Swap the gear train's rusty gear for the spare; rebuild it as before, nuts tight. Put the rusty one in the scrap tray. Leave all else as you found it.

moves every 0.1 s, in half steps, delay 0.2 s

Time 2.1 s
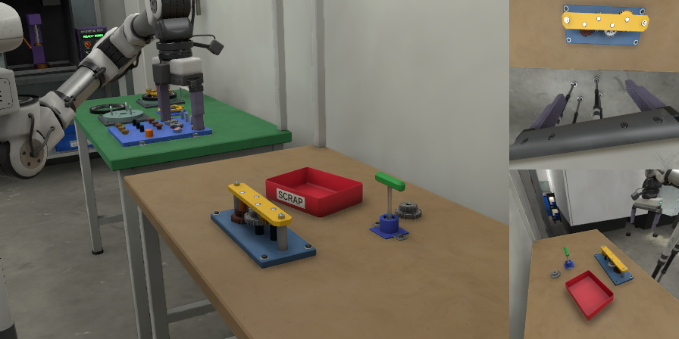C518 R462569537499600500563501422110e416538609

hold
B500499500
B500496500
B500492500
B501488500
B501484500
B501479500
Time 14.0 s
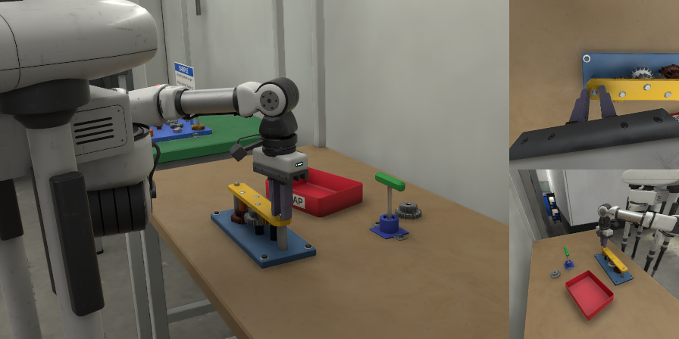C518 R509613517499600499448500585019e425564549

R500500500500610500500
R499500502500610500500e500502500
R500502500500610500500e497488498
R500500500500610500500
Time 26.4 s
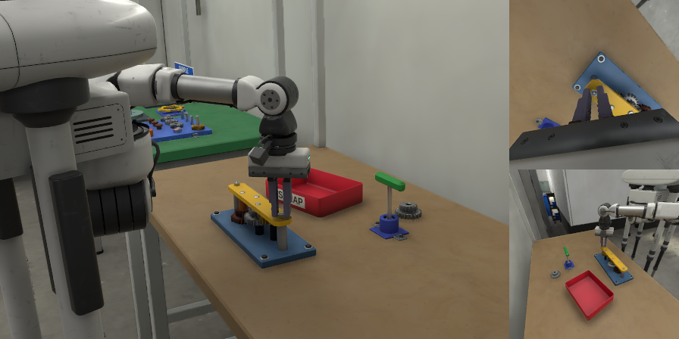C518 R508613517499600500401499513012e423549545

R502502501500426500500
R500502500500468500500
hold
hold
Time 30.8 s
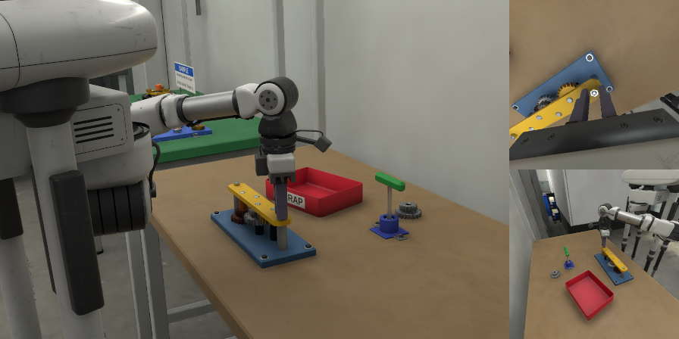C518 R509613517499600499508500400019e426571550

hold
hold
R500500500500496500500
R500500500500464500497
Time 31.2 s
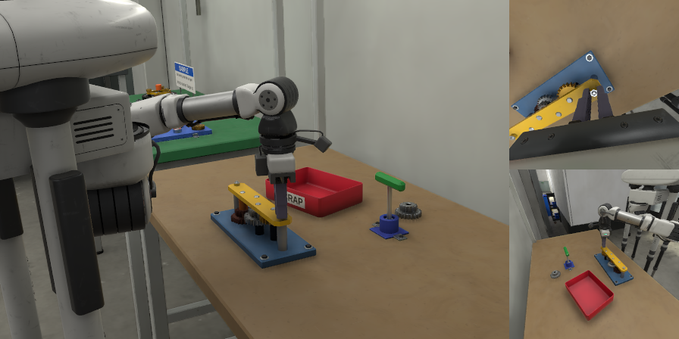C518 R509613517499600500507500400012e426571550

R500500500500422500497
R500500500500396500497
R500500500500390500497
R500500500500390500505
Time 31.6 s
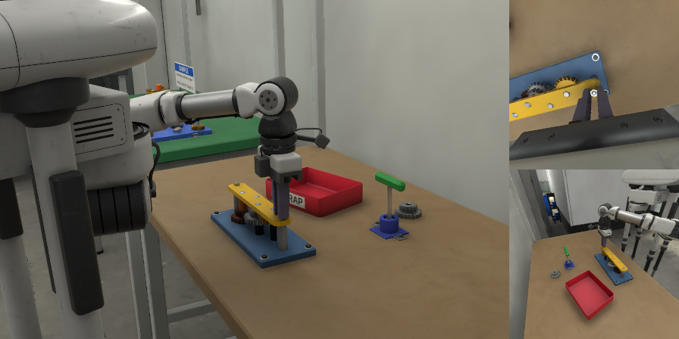C518 R509613517499600500543500410012e426568550

R500500500500390500500
R500500500500390500500
R500500500500390500500
R500500500500390500500
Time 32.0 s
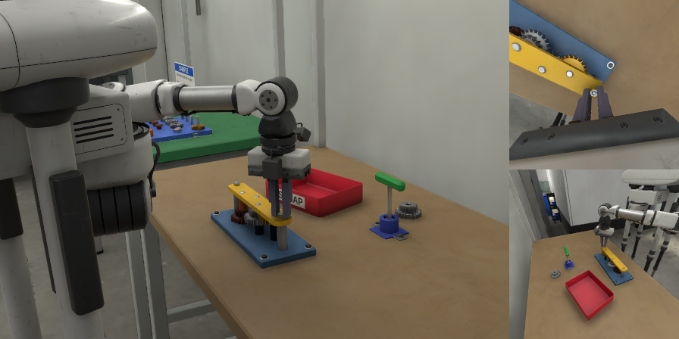C518 R509613517499600500591500460012e424561548

R500500500500390500500
R501500498500390500500
R501500498500390500500e501486496
R500500500500390500500e502494497
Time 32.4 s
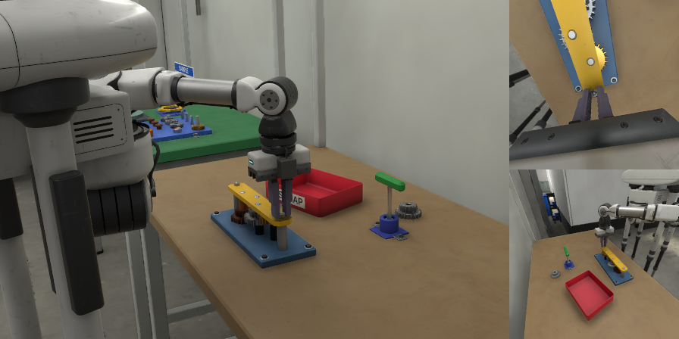C518 R508613517499600500588501547012e423552545

R500500500500390500500e502504501
R500500500500390500500e500500500
R501500498500390500500e502508504
R501500498500390500500e502502501
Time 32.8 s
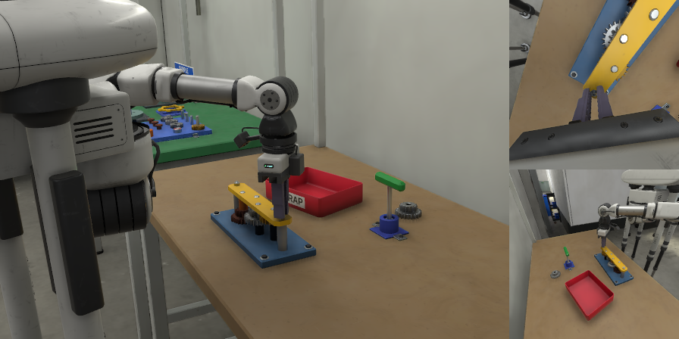C518 R508613517499600500527500596012e423549545

R501500498500390500500e500498500
R500500500501390498500e500502500
R500500500501390498500
R500500500500390500500e500502500
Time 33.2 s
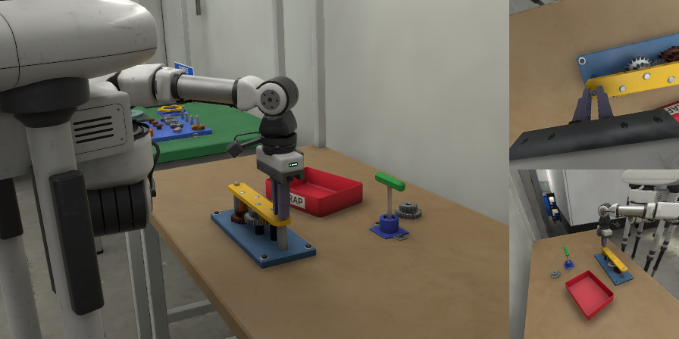C518 R508613517499600500449500586012e423550545

R501500498500390500500e502502501
R501500498500390500500e504512505
R501500498500390500500e500498500
R500500500500390500500e499504502
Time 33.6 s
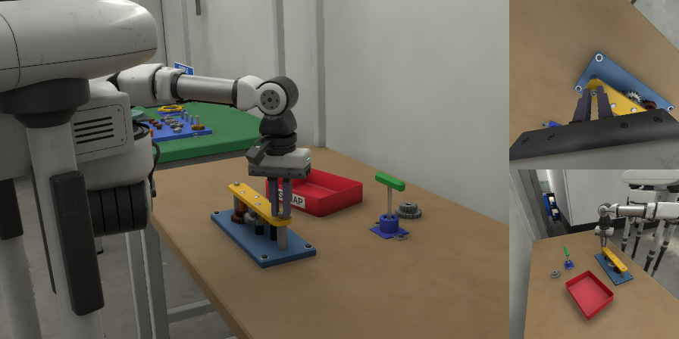C518 R508613517499600500403499523012e423549544

R500500500501394498500e500500500
R501500498500426500500
R501500498500468500500
hold
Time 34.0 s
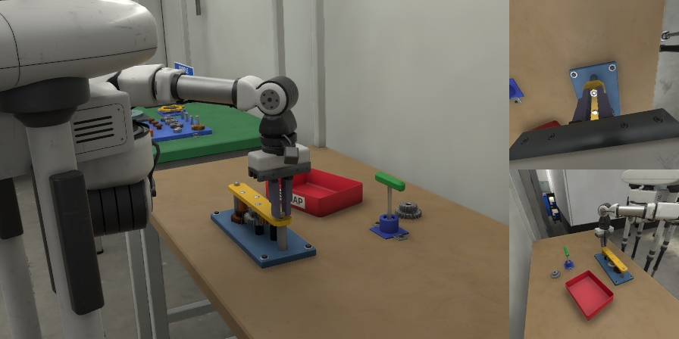C518 R508613517499600500414499449012e423550545

hold
R500500500500502500510
R500500500500502500507
hold
hold
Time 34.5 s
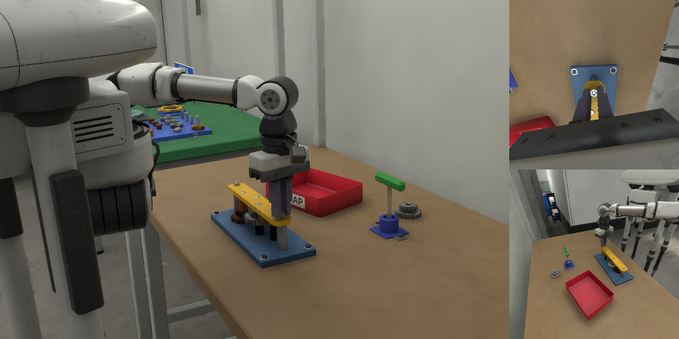C518 R508613517499600500418499443012e423549544

hold
hold
R500500500500502500500
R500500500500534500500
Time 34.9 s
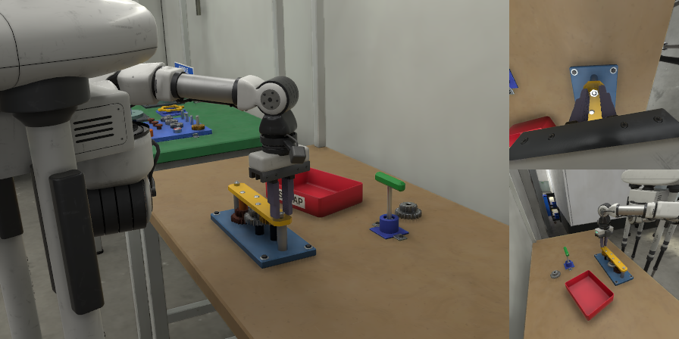C518 R509613517499600500417499444019e423549544

R500500500500574500500
R500500500500598500500
R502500501500604500500e506548515
R500500500500604500500
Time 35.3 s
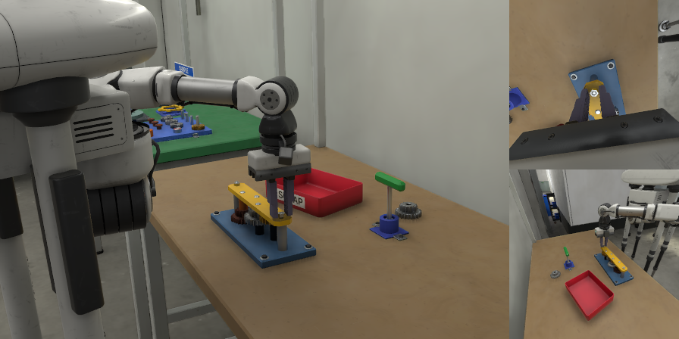C518 R509613517499600500403499475019e423552545

R500500500500604500500
R500500500500604500500
R500500500500604500500
R500500500500604500500
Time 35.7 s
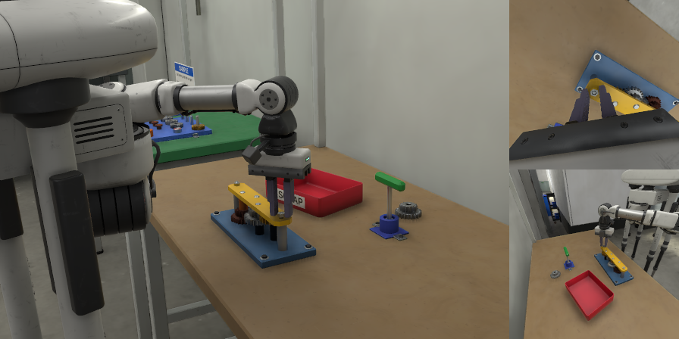C518 R509612517499600500409499541019e424561548

R500500500500604500500e502506501
R500500500500604500500e501496498
R500500500502604501500
R500500500500604500500e500500500
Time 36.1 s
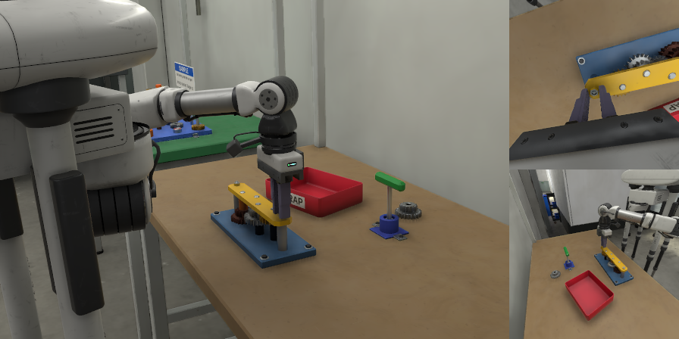C518 R509612517500600500462500593019e425566549

R500500500499604502500e497496500
R499500502500604500500
R500502500500604500500e500502500
R500500500500604500500e497488498
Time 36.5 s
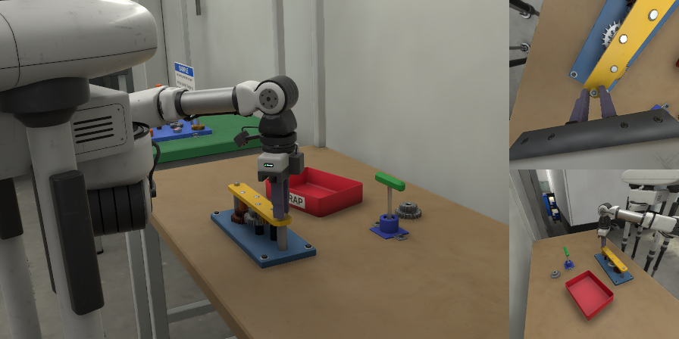C518 R509612517499600500545501589019e425565549

R498498499500604500500
R500500500500604500500e500500500
R500502500500604500500e501496498
R500500500502604501500
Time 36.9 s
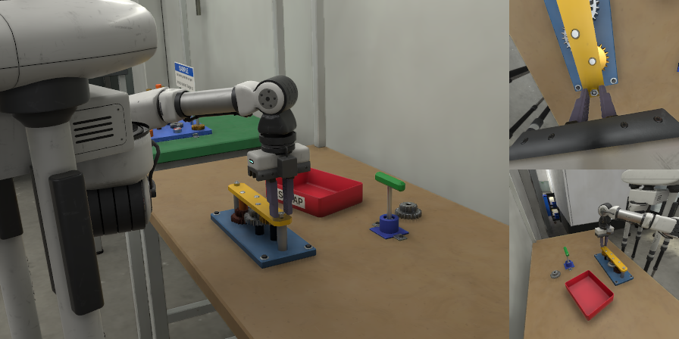C518 R509612517500600499594501533019e425566549

R500500500500600500500e504496498
R500500500500570500500e496478495
hold
R500500500500506500500
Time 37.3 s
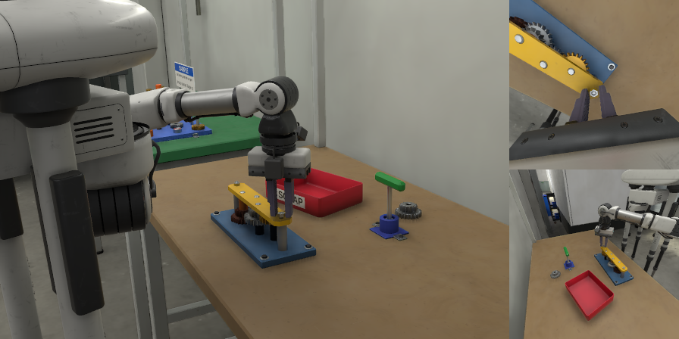C518 R509613517499600500593501462019e426566549

R502500501500500500488
hold
hold
hold
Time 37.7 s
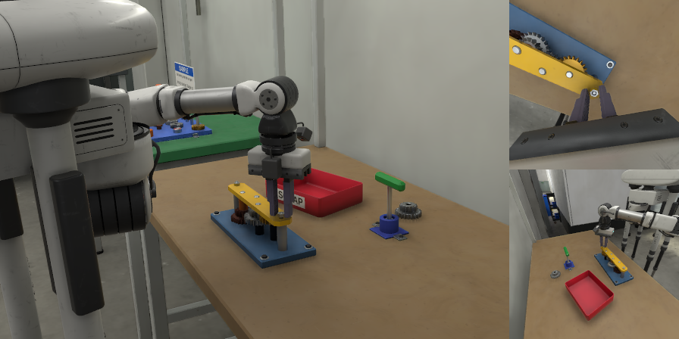C518 R509612517499600500590501457019e425564549

R500500500500496500500
R500500500500462500500
R500500500500418500500
R500500500500394500500
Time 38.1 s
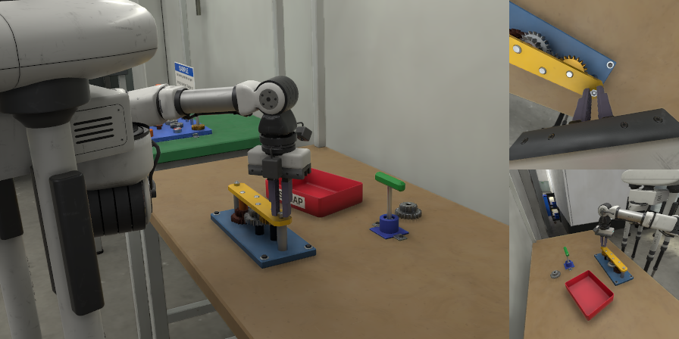C518 R509612517499600500592501460012e425564549

R500498500500388500500
R500498500500386500500
R500498500500386500500
R501498498500386500500
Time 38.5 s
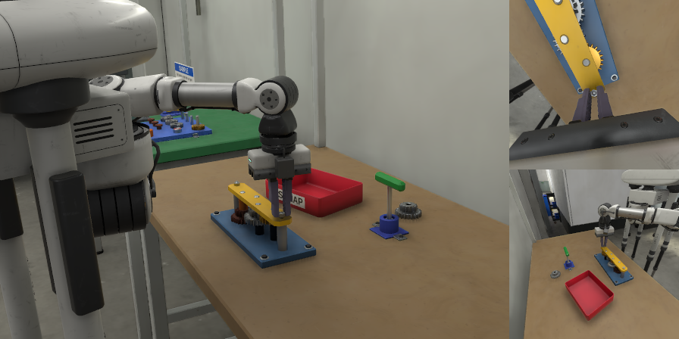C518 R508612517499600500597501525012e424557547

R500498500500386500500e499484494
R500496500500386500500e498494499
R500498500500388500500e500508503
R500500500501422498500e500510503
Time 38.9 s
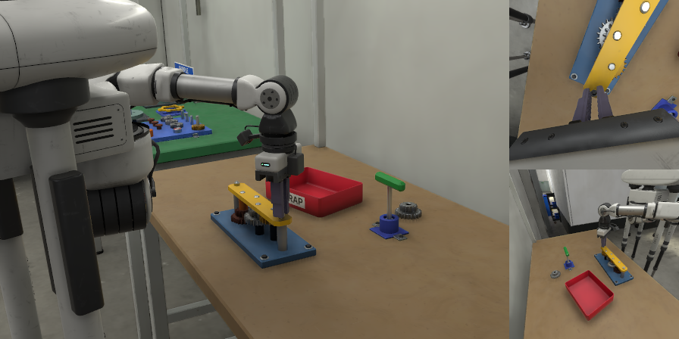C518 R508612517499600500537501593012e423550545

R500500500501468498500
R500500500500494500500
R500500500
hold
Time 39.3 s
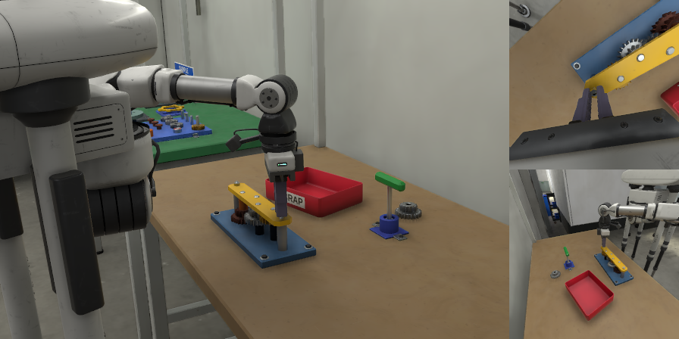C518 R508612517500600500493500600012e423551545

R500492500
R501484498
R506476492500510500500
R515472484500522500500
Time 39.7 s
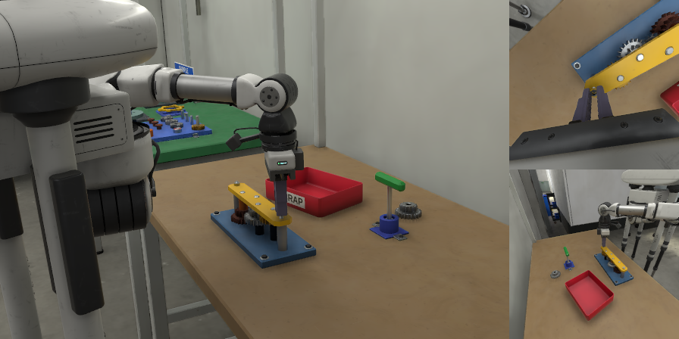C518 R509611517499600500493500600012e423551545

R522482474500530500500
R526494469500534500500
R527502468500538500500
R528506471500538500500
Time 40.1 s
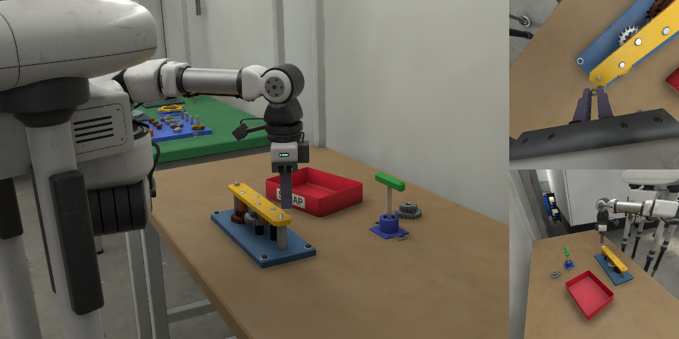C518 R512607513499600500510500600012e427549545

R526508469500538500500
R525510471500538500500
R522514474500538500500
R520520477498536499500
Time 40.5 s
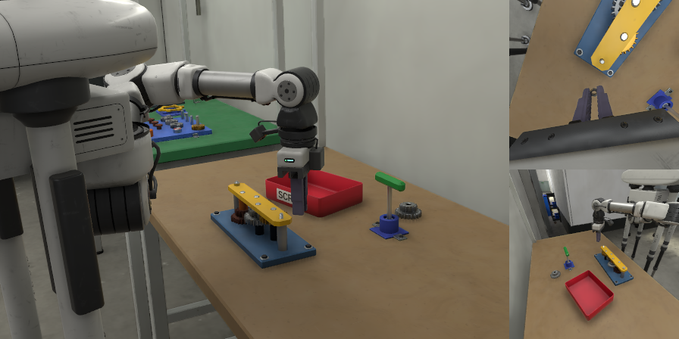C518 R518608507499600500537500593012e436551547

R516528482498536499500
R514532485500538500500
R513536487500538500500
R513542487500536500500
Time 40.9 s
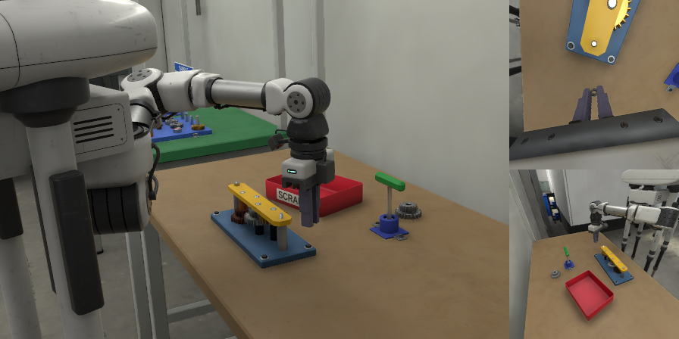C518 R522613503499600500561501579012e444555549

R509556489500530500500
R506570492500522500500
R502566497
R502552501
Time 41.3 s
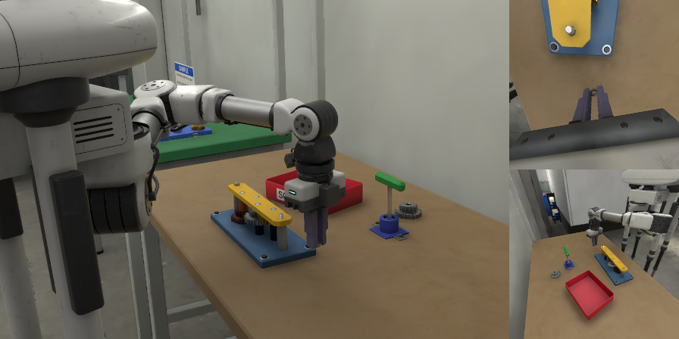C518 R524623500499600500578501562012e449561550

R500536500
R500522500500500500515
R500510500
R500504500
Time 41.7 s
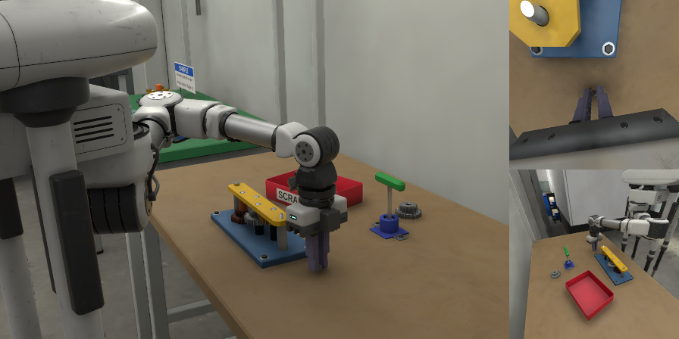C518 R524634500499600500580501560012e450566551

hold
hold
hold
R500490500
R500478500500502500500
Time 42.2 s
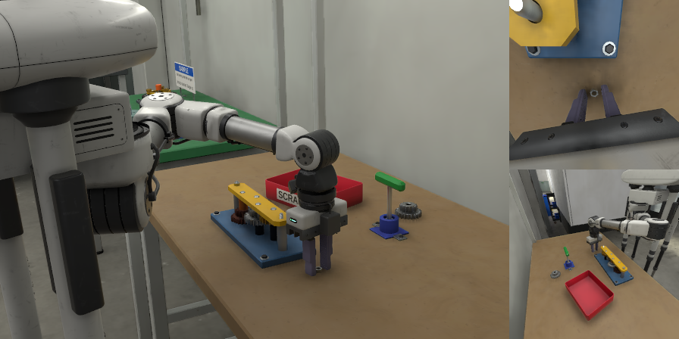C518 R524634500499600500580501560027e451567551

R498454503500504500500
R495430506500506500500e484474498
R491412516500512500500e478472496
R486408525500518500500
